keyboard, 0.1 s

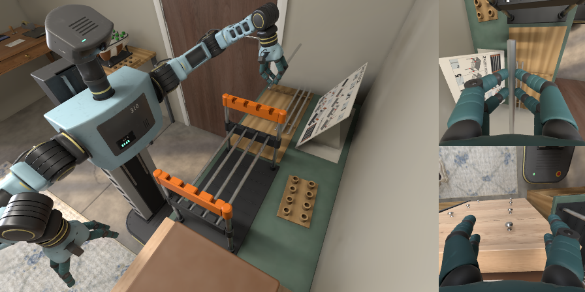R -375 580 168, 0 100 0, 55 0 83, 112, tips 19 -66 131, 19 66 131, -19 66 131, -19 -66 131. L 178 491 763, 23 97 -13, -83 26 49, 6, tips 19 11 130, 19 -11 131, -19 -11 131, -19 11 131. Base. Camera 835, -6 75 66, 100 7 0

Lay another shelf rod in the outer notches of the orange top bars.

L> a10 r4 s22 x6
